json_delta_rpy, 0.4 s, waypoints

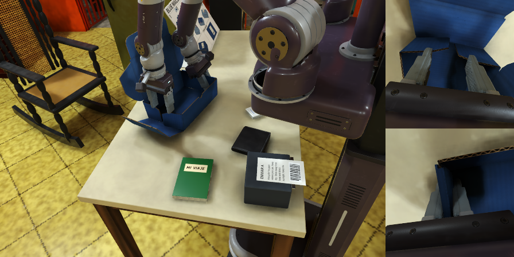R 413 -115 24, -40 -4 -91, 1 100 -5, 15. L 460 122 86, 1 -1 -100, 100 -2 1, 58. Base. Camera -72 679 634, 45 -60 -66, -85 -52 -11

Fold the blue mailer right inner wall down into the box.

{"right": {"position": {"x": -5.4, "y": -0.5, "z": -3.4}, "rotation": {"roll": 0.3, "pitch": 3.0, "yaw": -0.2}, "grip": 0.25}, "left": {"position": {"x": -0.3, "y": 0.7, "z": -7.4}, "rotation": {"roll": 0.0, "pitch": 0.5, "yaw": -0.1}, "grip": 0.63}, "base": {"forward": 0.1, "left": 0.0, "turn_left": 0.0}}
